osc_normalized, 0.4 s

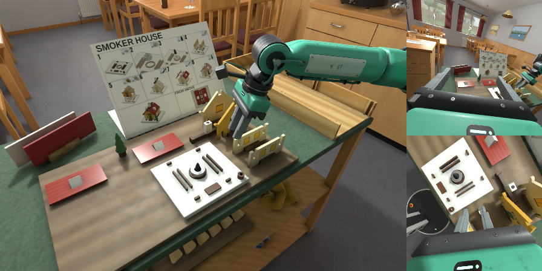R 531 -315 116, 17 25 -95, 82 -58 0, 28. L 513 218 318, 82 -57 -7, -57 -82 8, 110. Base. Camera 254 121 525, 51 -57 -64, -75 -66 -1

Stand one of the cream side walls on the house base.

[-0.055, -0.417, -0.004, 0.002, 0.010, 0.430, 0.50, 0.000, -0.002, 0.000, 0.000, 0.000, 0.000, -1.00, 0.000, 0.000, 0.000]
